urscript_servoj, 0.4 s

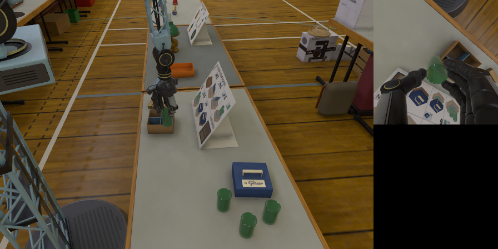R joints -7 61 -1 114 17 5 -110, 593 56 164, -1 0 -100, -17 99 0, 48, tips 0 -34 175, 30 26 176, 0 38 179, -30 27 176. Torso joints 813. Base. Camera 208 -919 893, 35 70 -62, 89 -46 -1
servoj([-0.1261, 1.0675, -0.0261, 1.9946, 0.2933, 0.0915, -1.9202])
rq_move(175)
set_thumb([0.000, -0.034, 0.175])
set_index([0.030, 0.026, 0.176])
set_middle([0.000, 0.038, 0.179])
set_ring([-0.030, 0.027, 0.176])
set_torso([0.813])
set_base([0.000, 0.000, 0.0000])

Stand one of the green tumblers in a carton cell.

servoj([-0.2078, 1.0766, -0.0383, 1.9500, 0.3279, 0.1288, -1.9973])
rq_move(199)
set_thumb([0.000, -0.025, 0.173])
set_middle([0.000, 0.024, 0.176])
set_ring([-0.030, 0.026, 0.176])
set_base([0.000, 0.000, 0.0002])
